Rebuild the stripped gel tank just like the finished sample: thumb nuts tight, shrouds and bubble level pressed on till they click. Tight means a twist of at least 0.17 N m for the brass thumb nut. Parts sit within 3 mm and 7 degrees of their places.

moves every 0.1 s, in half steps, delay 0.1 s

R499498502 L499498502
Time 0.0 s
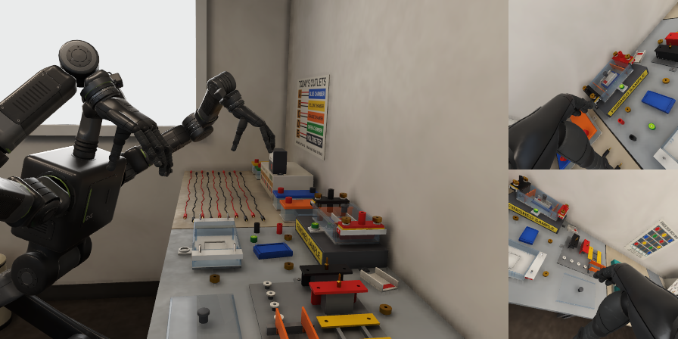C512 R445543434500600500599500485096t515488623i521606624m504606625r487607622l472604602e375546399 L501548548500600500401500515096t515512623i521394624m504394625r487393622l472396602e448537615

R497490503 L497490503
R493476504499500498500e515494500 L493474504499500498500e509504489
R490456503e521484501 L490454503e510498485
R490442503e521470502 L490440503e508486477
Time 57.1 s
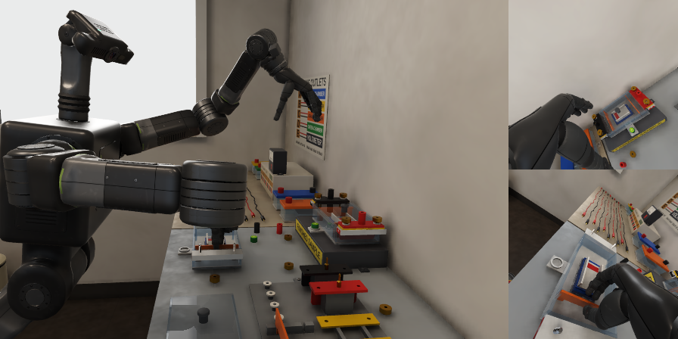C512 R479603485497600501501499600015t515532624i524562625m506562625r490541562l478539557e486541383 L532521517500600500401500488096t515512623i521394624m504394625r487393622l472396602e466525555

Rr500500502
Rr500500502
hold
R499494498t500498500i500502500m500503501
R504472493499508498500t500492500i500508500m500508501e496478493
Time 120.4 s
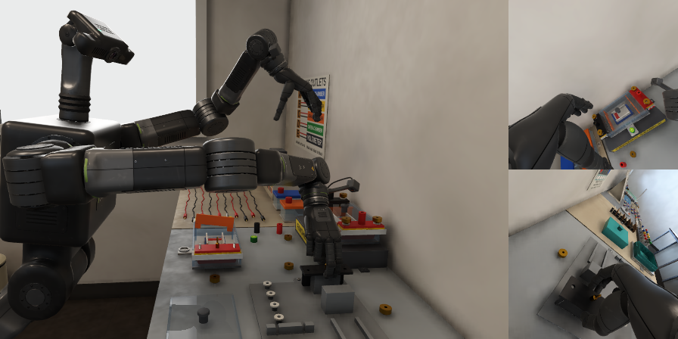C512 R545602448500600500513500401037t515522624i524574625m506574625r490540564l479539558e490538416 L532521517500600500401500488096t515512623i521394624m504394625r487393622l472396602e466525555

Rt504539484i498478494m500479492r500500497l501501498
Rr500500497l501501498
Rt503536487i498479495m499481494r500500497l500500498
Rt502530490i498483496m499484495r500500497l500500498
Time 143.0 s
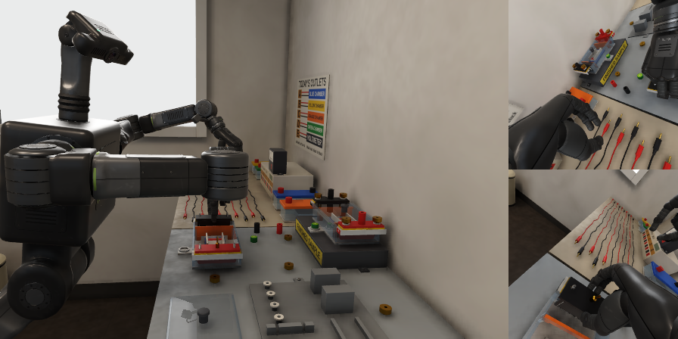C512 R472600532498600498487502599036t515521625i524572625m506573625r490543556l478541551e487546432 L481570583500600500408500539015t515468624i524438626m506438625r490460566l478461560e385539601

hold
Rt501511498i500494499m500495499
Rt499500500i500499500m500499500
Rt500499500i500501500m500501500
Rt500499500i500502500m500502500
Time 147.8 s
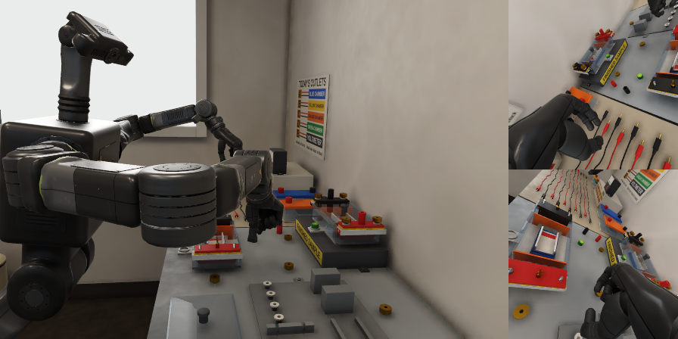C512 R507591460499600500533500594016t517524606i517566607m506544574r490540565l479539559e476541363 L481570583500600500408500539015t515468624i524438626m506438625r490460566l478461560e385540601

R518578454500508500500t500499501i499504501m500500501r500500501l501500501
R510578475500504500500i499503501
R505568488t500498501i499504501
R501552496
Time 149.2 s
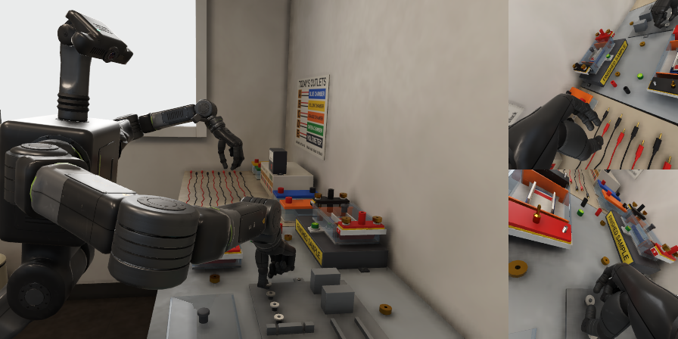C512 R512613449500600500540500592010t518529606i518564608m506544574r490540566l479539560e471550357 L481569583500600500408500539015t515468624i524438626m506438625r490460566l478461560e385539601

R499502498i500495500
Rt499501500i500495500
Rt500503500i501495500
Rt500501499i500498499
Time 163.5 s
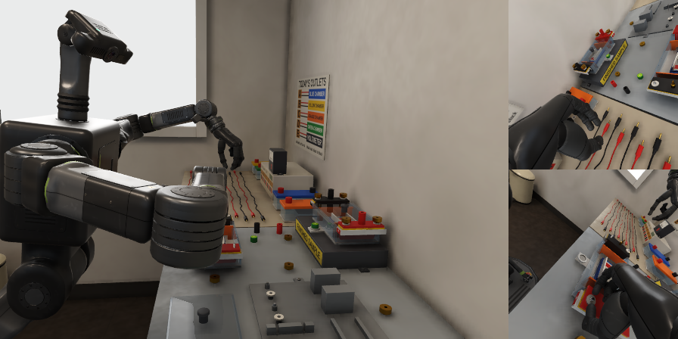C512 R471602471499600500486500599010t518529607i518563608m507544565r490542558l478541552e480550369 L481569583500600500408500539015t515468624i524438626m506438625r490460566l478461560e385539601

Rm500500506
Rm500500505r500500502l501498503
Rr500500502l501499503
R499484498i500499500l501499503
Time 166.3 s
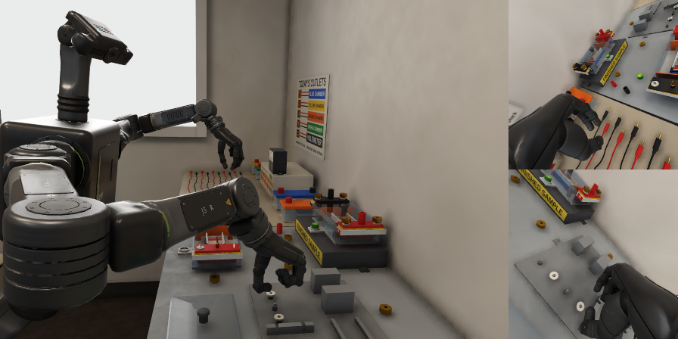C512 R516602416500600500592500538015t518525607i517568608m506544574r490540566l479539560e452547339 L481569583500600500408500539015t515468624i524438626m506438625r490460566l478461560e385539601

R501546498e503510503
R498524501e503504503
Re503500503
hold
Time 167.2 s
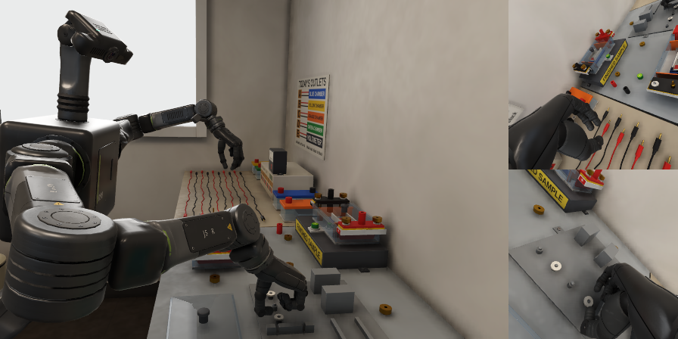C512 R516611415500600500593500537015t518525607i517568608m506544574r490540566l479539560e452550340 L481569583500600500408500539015t515468624i524438626m506438625r490460566l478461560e385539601

R500516500500502500500
R500516500t500504500i501495500
R500510500i501495500
Ri501495500
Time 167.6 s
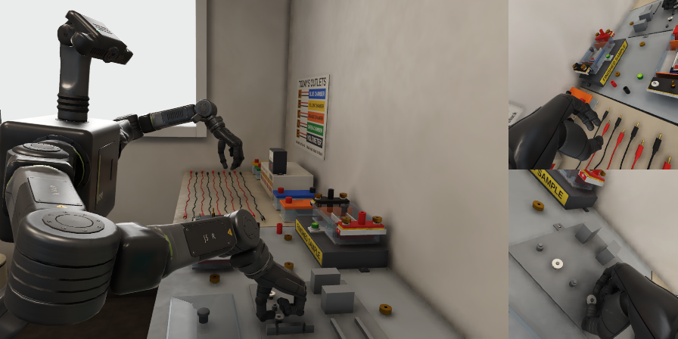C512 R516614415500600500593500536007t518530606i518562608m507544574r490540566l479539560e453551340 L481569583500600500408500539015t515468624i524438626m506438625r490460566l478461560e385539601

Rt500502500i500495500
Rt500499500i500499500
Rt500502498i500497498m500500498r500500498l500500498
Rm500500497r500500497l501500497
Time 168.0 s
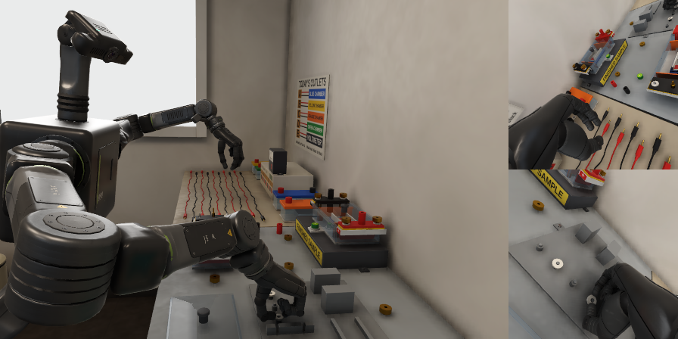C512 R516614416500600500593500536005t517531607i518559608m507544574r490540566l479539560e453551340 L481569583500600500408500539015t515468624i524438626m506438625r490460566l478461560e385539601

Rt501505498i501496498m500500497
Rt500504499i501495498m500500497r500500497l501501497
Rm500500497r500500497
R499500498m500500497l500500498
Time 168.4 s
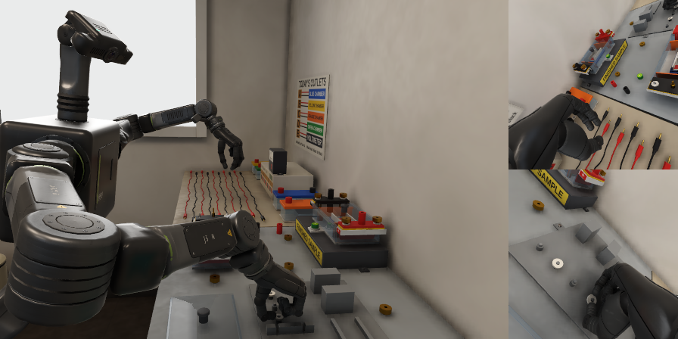C512 R516614416500600500593500536005t518532607i518560608m507544570r491540562l479539556e453551340 L481569583500600500408500539015t515468624i524438626m506438625r490460566l478461560e385539601

R499492498m500500497r500500497l500500498
R499476498
R499452502m500500497r499501498l500501498
R495426505499498498500
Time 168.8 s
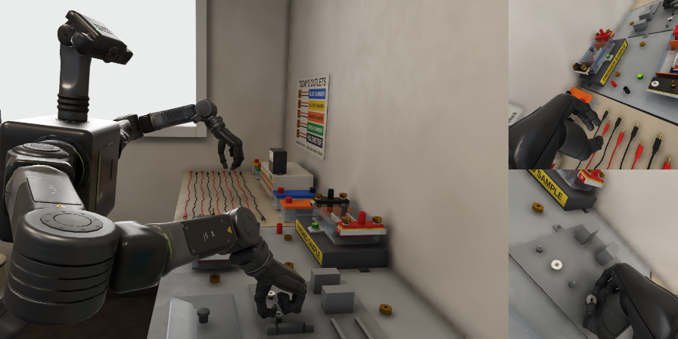C512 R516612415500600500593500536005t518532607i518560608m507544567r491540559l479540554e452550340 L481569583500600500408500539015t515468624i524438626m506438625r490460566l478461560e385539601

R488414524500492500500
R478414548500484500500m500501499r500501499l500501499e520470511
R464438574500476500500e535474523
R457466593500470500500
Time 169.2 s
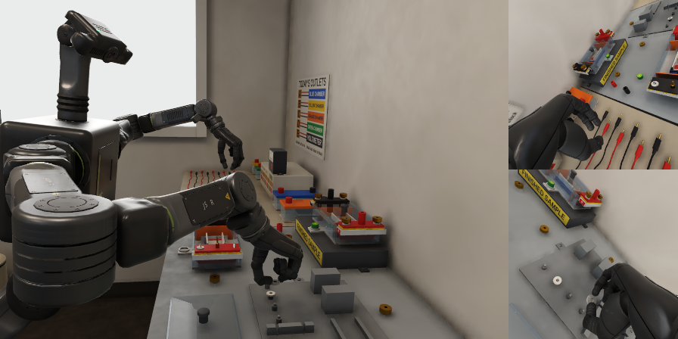C512 R513596422500600500591500542005t518532607i518560608m507544565r490541558l478541552e453546340 L481569583500600500408500539015t515468624i524438626m506438625r490460566l478461560e385539601

R450488605500464500500
R450496607500464500500
R448496605500464500500
R448496605501464502500e562496566
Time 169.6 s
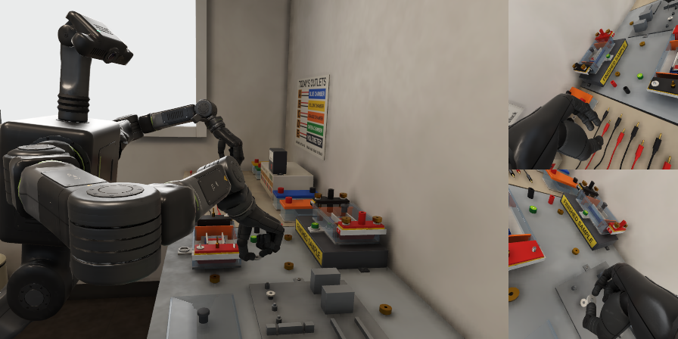C512 R504594441501600500579500561005t518532607i518560608m507545564r490541558l478541552e463544348 L481569583500600500408500539015t515468624i524438626m506438625r490460566l478461560e385539601

R448496607501464502500e561494572
R448496607500464500500e560496577
R448496605502464499500e556500584
R448496605502464499500e552500592
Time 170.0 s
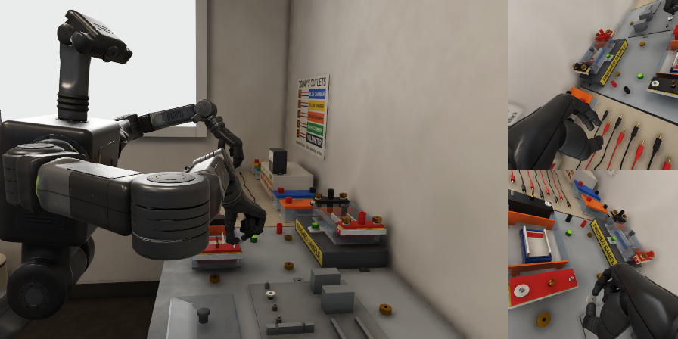C512 R494593462500600499562500579005t518532607i518560608m507545564r490542558l478541552e475544362 L481570583500600500408500539015t515468624i524438626m506438625r490460566l478461560e385539601

R450494605502464499500e547498595
R448494605500464500500e543498598
R448496605500464500500e537500604
R450496605500466500500e530500604
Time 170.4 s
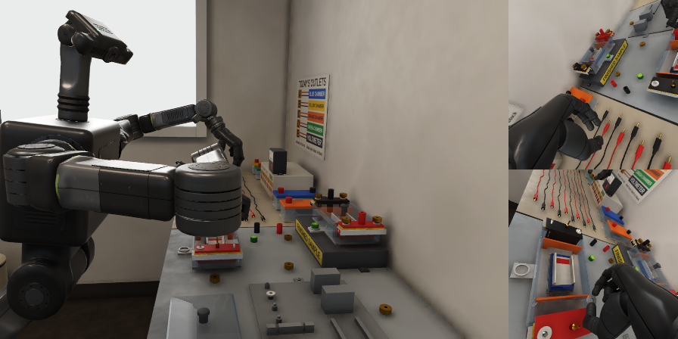C512 R485593483500600499541501591005t518532607i518560608m507545564r490542558l478541552e485543380 L481570583500600500408500539015t515468624i524438626m506438625r490460566l478461560e385539601

R450494605502466501500e523500606
R448494605502464501500e515500610
R447494604502464499500
R447494604502464499500
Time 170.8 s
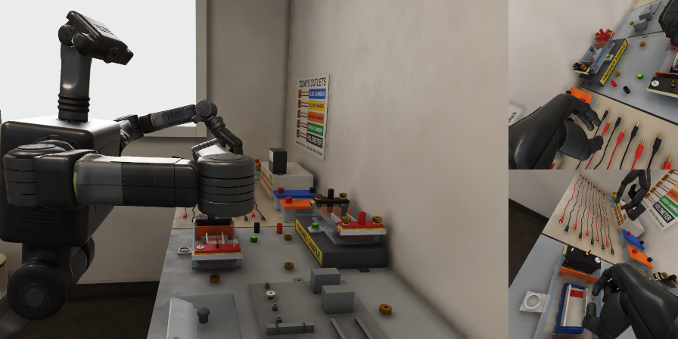C512 R477592501500600499522501598005t518532607i518560608m507545564r490542558l478541552e490543401 L481570583500600500408500539015t515468624i524438626m506438625r490460566l478461560e385539601

R449496603502466499500
R451496601502466499500
R456504589502470499500
R463516570500476500500
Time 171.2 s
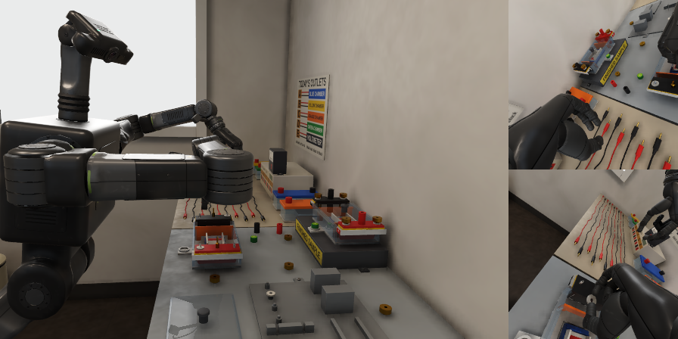C512 R466592524500600499496501600005t518532607i518560608m507545564r490542558l478541552e489544422 L481570583500600500408500539015t515468624i524438626m506438625r490460566l478461560e385539601

R477528544500486500500e487516549
R489532520e492516525
R497526503502498499500e498514507
R499514496e499508502
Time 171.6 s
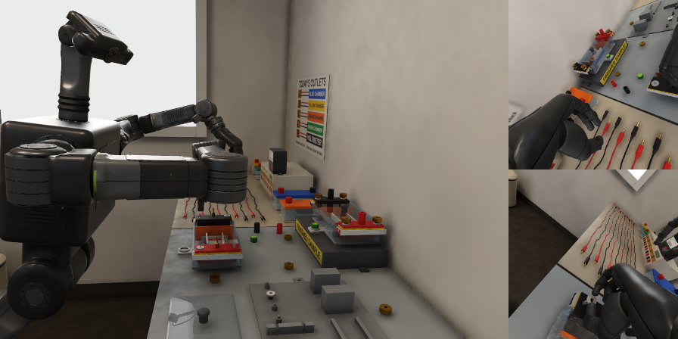C512 R462597532500600499487501599005t518532607i518560608m507545564r490542558l478541552e487547433 L481570583500600500408500539015t515468624i524438626m506438625r490460566l478461560e385539601

hold
hold
hold
R498498499
R498500499502500501500
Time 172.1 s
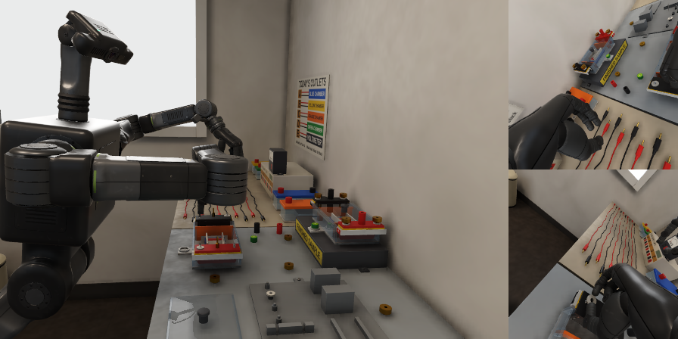C512 R462599532500600500486500599005t518532607i518560608m507545564r490542558l478541552e487548433 L481570583500600500408500539015t515468624i524438626m506438625r490460566l478461560e385539601

R498504499
R499506498
R499506498
R499508498
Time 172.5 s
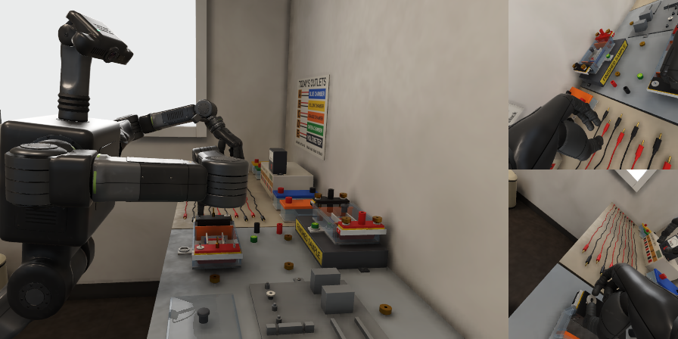C512 R462600532500600501486499599005t518532607i518560608m507545564r490542558l478541552e487549432 L481570583500600500408500539015t515468624i524438626m506438625r490460566l478461560e385539601

R498510499
R497510497
hold
R499502498
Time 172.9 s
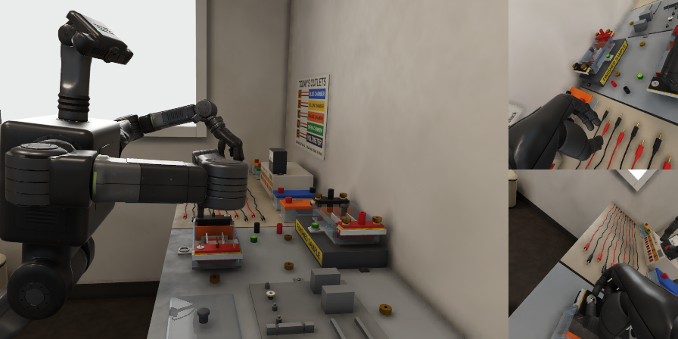C512 R462602532500600501486499599005t518532607i518560608m507545564r490542558l478541552e487551432 L481570583500600500408500539015t515468624i524438626m506438625r490460566l478461560e385539601

hold
R499498498
hold
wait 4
Rt500502499i501497499
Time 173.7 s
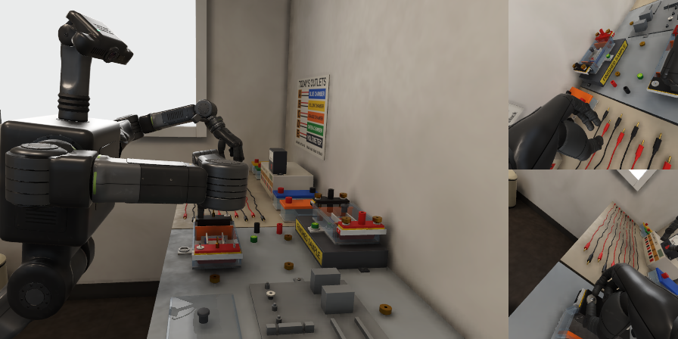C512 R462602532500600501486499599005t518532607i518560608m507545564r490542558l478541552e487551432 L481570583500600500408500539015t515468624i524438626m506438625r490460566l478461560e385539601

Rt500500499i500499500
Rt500499500i500501500
Rt500498500i499502500
Rt500497500i500503499
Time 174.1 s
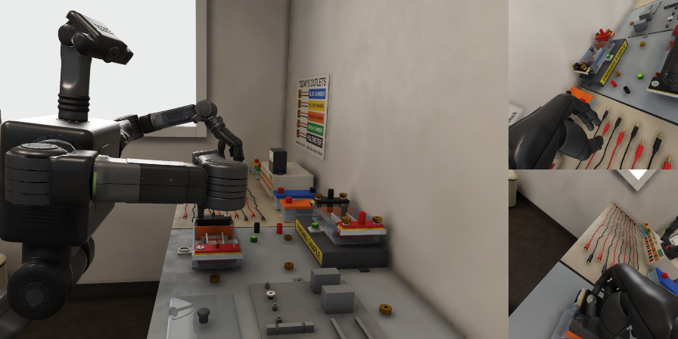C512 R462602532500600501486499599006t518531607i518560608m507545564r490542558l478541552e487551432 L481570583500600500408500539015t515468624i524438626m506438625r490460566l478461560e385539601

Rt500493501i499508500m500499504r500500502l500499502
R499498498t499496500m500500506r500500504l500500503
Ri499505500m500500506r500499503l500500504
Rm500500506l500500503
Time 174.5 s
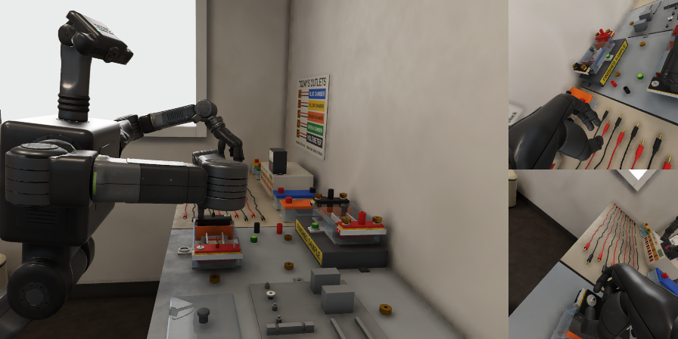C512 R462602532500600501486499599015t517525607i517567608m507544569r490541560l478541554e487551432 L481570583500600500408500539015t515468624i524438626m506438625r490460566l478461560e385539601

Rr500500502
R499490496r500500502l500500502
R499476496
R505462486500502500500r500500502l500500501
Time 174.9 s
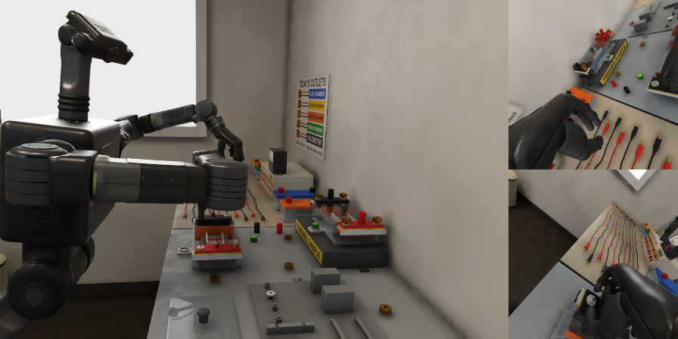C512 R462601532500600501486499599015t517526607i517568608m507544573r490541563l478541557e487551432 L481570583500600500408500539015t515468624i524438626m506438625r490460566l478461560e385539601

R514458469500506500500m500500501r500500502
R530466444500510500500r500500502
R544482418500514500500r500499502l501498502
R554494402500516500500e514492401
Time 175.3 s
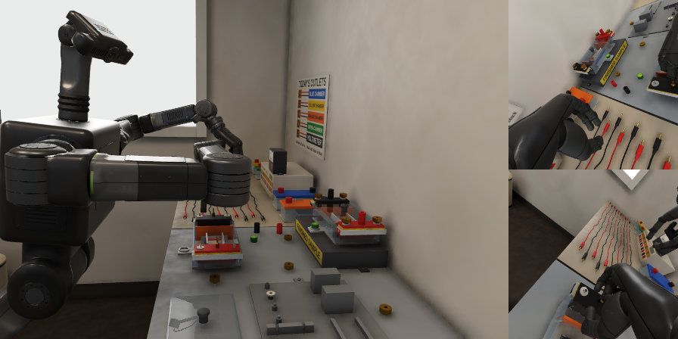C512 R466595525500600501491499600015t517526607i517568608m507544574r490541565l478541558e488547427 L481570583500600500408500539015t515468624i524438626m506438625r490460566l478461560e385539601

R555500396500516500500r500500501l501499501e510492392
R555502396500516500500
R555504396498518501500
R556502395498518501500
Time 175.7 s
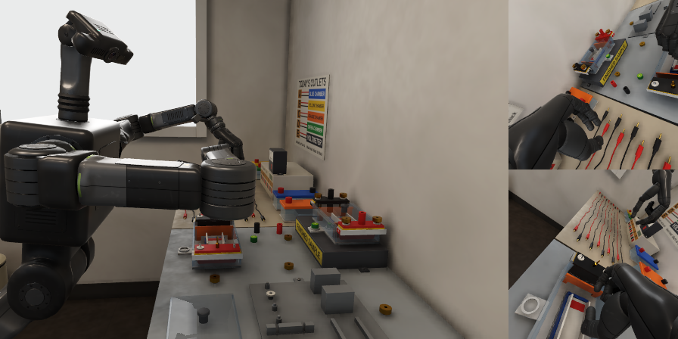C512 R477595506500600501502499600015t517526607i517568608m507544574r490540566l479539559e490546406 L481570583500600500408500539015t515468624i524438626m506438625r490460566l478461560e385539601

R556502395498518501500
R556502395500516500500e475498399
R556502395500516500500
R555500396500516500500
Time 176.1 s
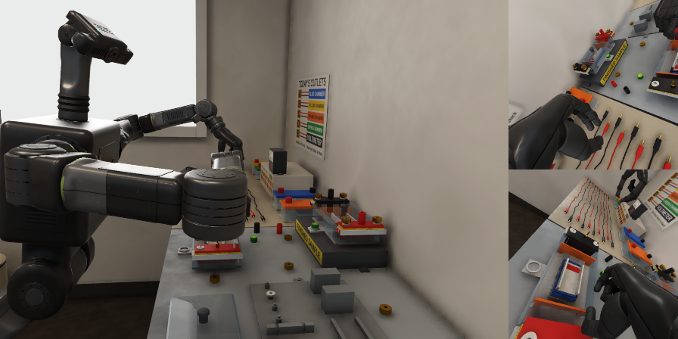C512 R488596486500600501514499599015t517526607i517568608m507544574r490540566l479539559e487547385 L481569583500600500408500539015t515468624i524438626m506438625r490460566l478461560e385539601

R556502395498518501500
R555502398498518501500
R556502395498518501500e454496421
R556502394500518500500e451494426
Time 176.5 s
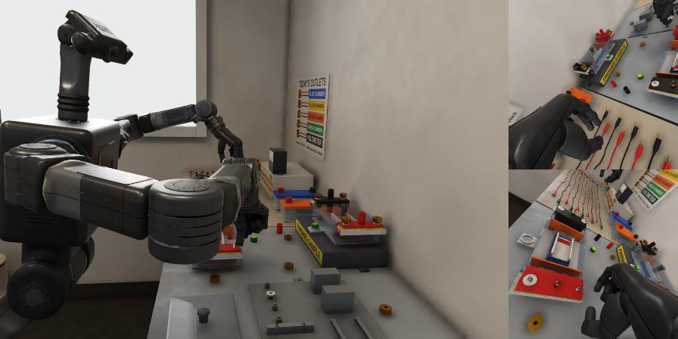C512 R498596466500600500525500597015t517526607i517568608m507544574r490540566l479539559e479547367 L481569583500600500408500539015t515468624i524438626m506438625r490460566l478461560e385539601

R558502393499516498500
R554510400499516498500
R550526410498514501500
R539544429498512501500
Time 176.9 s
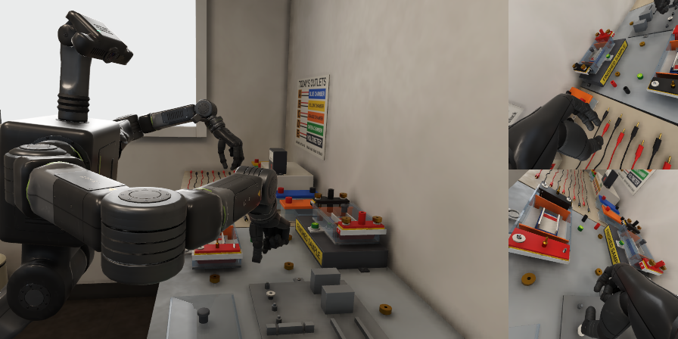C512 R509598446500600500536500593015t517526607i517568608m507544574r490540566l479539559e469547354 L481569583500600500408500539015t515468624i524438626m506438625r490460566l478461560e385539601

R525558454500508500500
R510560476
R502550491
R499532498
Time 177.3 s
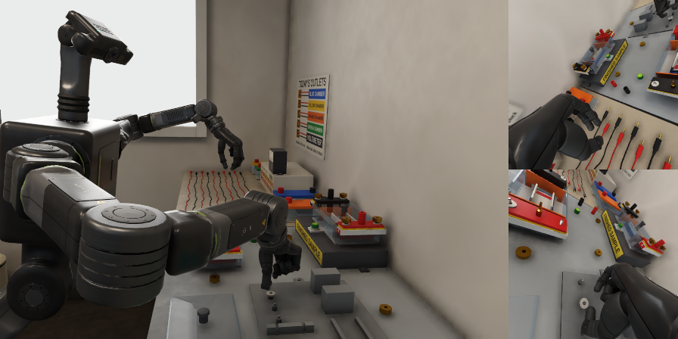C512 R514609438500600500540500592015t517526607i517568608m507544574r490540566l479539559e465551350 L481569583500600500408500539015t515468624i524438626m506438625r490460566l478461560e385539601

hold
hold
hold
R498508499t501503500i501497500
R498516501t501505500i501495500e503500503
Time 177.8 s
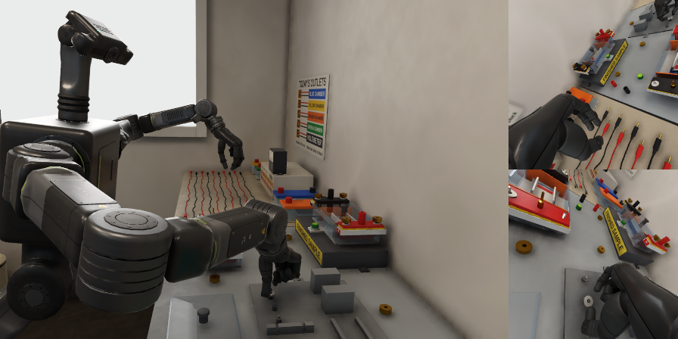C512 R514612438500600500540500592015t517526607i517568608m507544574r490540566l479539559e465553350 L481569583500600500408500539015t515468624i524438626m506438625r490460566l478461560e385539601

R498518499i501495500
R500508500i500495500
R499502498i500495500
Rt500501500i500495500
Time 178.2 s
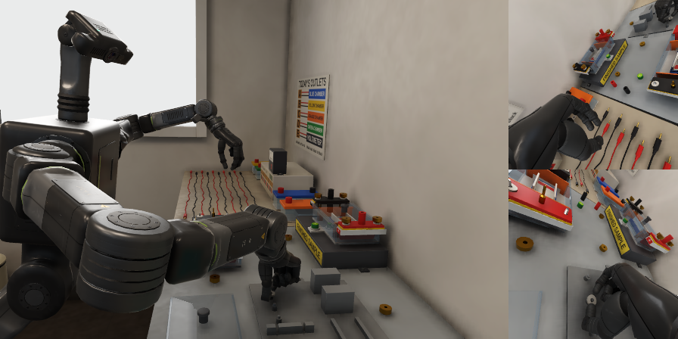C512 R514614438500600500540500592008t518530607i518563608m507544574r490540566l479539559e465553350 L481569583500600500408500539015t515468624i524438626m506438625r490460566l478461560e385539601

Rt500502500i501495500
Rt500500499i500499499
Rt500502498i501497498m500500499r500500499
Rt500503498i500496497m500500497r500500497l500500497
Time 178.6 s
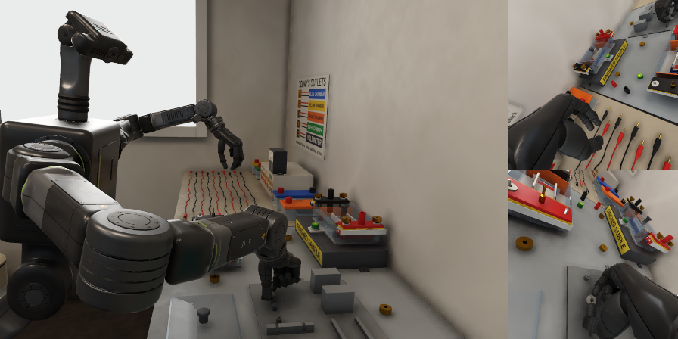C512 R514614438500600500540500592005t518531607i518559609m507544574r490540566l479539559e465553350 L481569583500600500408500539015t515468624i524438626m506438625r490460566l478461560e385539601

Ri501496498
Ri501495498m500500497r500500497
Rt500503498m500500497r500500497l501501498
Rm500500497l501501498
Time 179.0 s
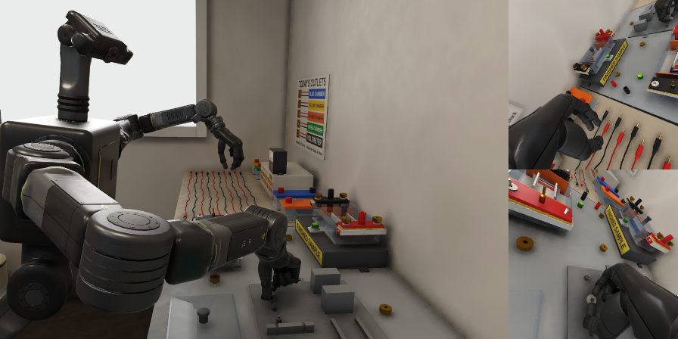C512 R514614438500600500540500592005t518532607i518560608m507544572r490540563l479539557e465553350 L481569583500600500408500539015t515468624i524438626m506438625r490460566l478461560e385539601

Rm500500497r500500497l500501498
R500502500
Rm500500497r500501498l500500498
hold
hold
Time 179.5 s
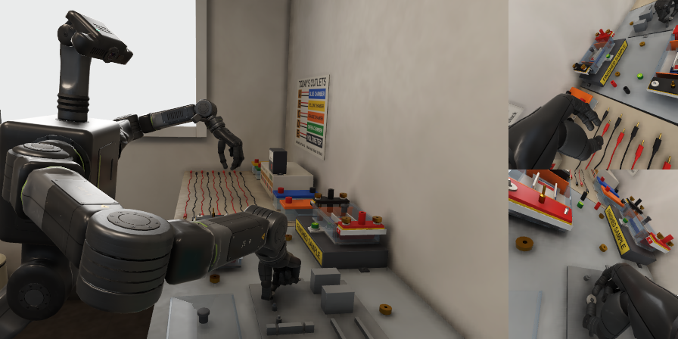C512 R514614438500600500540500592005t518532607i518560608m507544568r490540560l479541554e465553350 L481569583500600500408500539015t515468624i524438626m506438625r490460566l478461560e385539601

R498488499m500501498r499501499l500501499
R496474501
R488454518500496500500
R475446538500492500500
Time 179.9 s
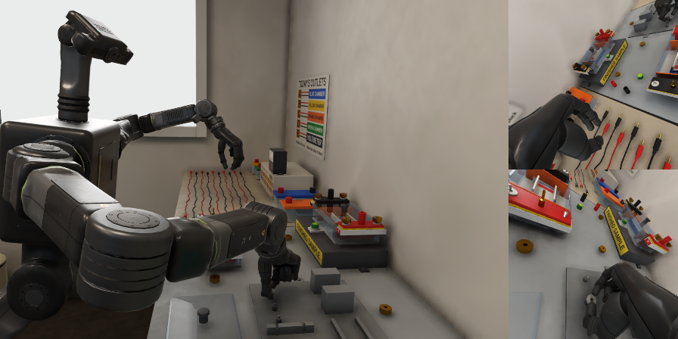C512 R513612439500600500540500592005t518532607i518560609m507545564r490542558l478541552e465553350 L481570583500600500408500539015t515468624i524438626m506438625r490460566l478461560e385539601

R461446561500486500500
R449450578500482500500
R443452588500478500500e545480550
R442454591500478500500e546478556
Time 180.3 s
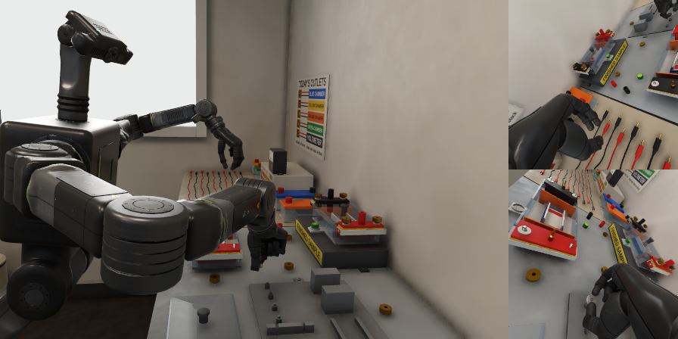C512 R506602451500600500531500595005t518532607i518560609m507545564r490542558l478541552e469550354 L481569583500600500408500539015t515468624i524438626m506438625r490460566l478461560e385539601

R445460586500480500500e544480561
R447464581501482502500e542484561
R454480568501484502500
R463500554500486500500
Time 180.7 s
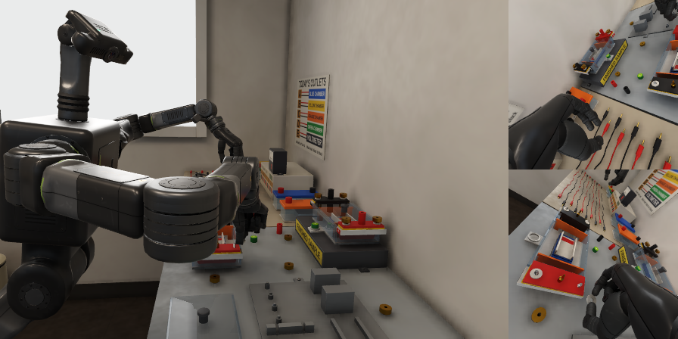C512 R495594468500600500518500598005t518532607i518560609m507545564r490542558l478541552e478546366 L481570583500600500408500539015t515468624i524438626m506438625r490460566l478461560e385539601

R479516529502492499500
R491524511
R498520499
hold
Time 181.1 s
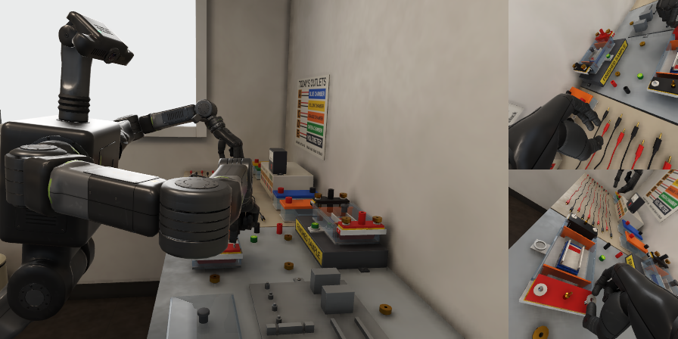C512 R492598473500600500513500599005t518532607i518560609m507545564r490542558l478541552e481548372 L481569583500600500408500539015t515468624i524438626m506438625r490460566l478461560e385540601

hold
hold
R499500498499500498500
R500502500
R500504500
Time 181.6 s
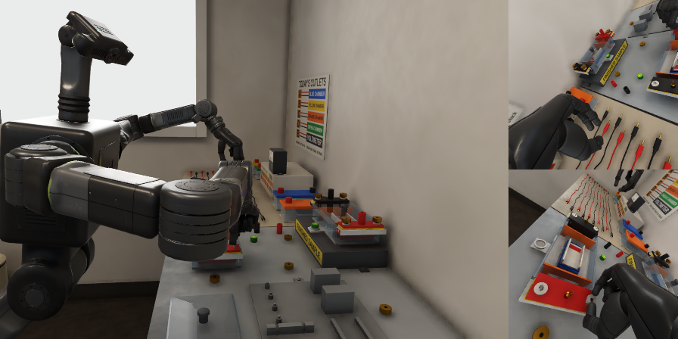C512 R492599473500600500513500599005t518532607i518560609m507545564r490542558l478541552e481548372 L481569583500600500408500539015t515468624i524438626m506438625r490460566l478461560e385540601

R499506498
R499508496
R499510496
R499510498
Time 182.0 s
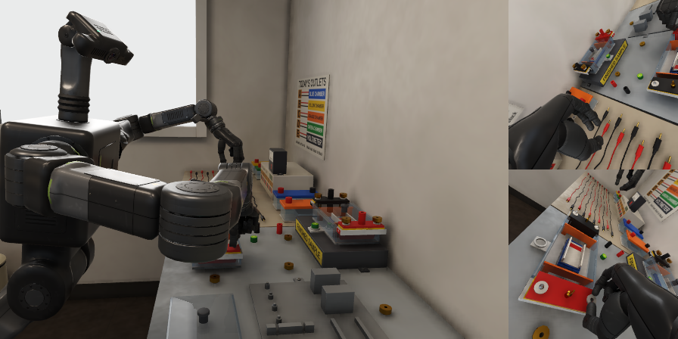C512 R492600474500600500513500599005t518532607i518560609m507545564r490542558l478541552e481549372 L481569583500600500408500539015t515468624i524438626m506438625r490460566l478461560e385540601

R499510498
hold
hold
hold
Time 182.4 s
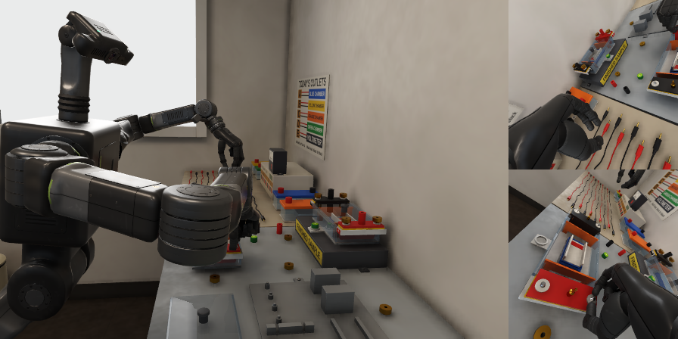C512 R492602474500600500513500599005t518532607i518560609m507545564r490542558l478541552e481550372 L481569583500600500408500539015t515468624i524438626m506438625r490460566l478461560e385540601

hold
hold
hold
R499496498
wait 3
Rt500502499 L499498475500512500500t500503500i500497499m500497500
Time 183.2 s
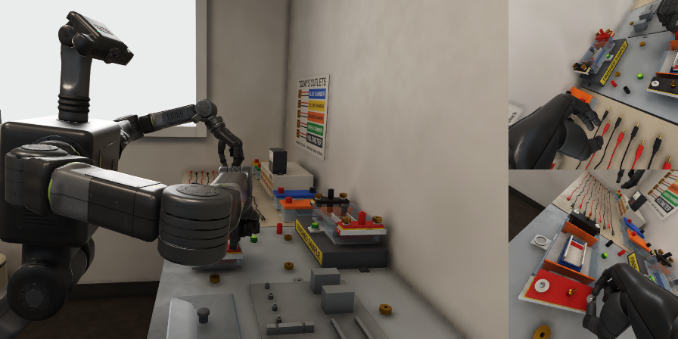C512 R492602474500600500513500599005t518532607i518560609m507545564r490542558l478541552e481550372 L481569583500600500408500539015t515468624i524438626m506438625r490460566l478461560e385540601

R499496498t500501500i500498499 L499498451500526500500t500509500i500491499m500491500
R499484498t500499500i500501500 L499498430500536500500t500511500i500489500m500489500
R500468494t500499500i500502500 L498498424500540500500
R501452473500504500500t500498500i500503500 L497500420500544500500
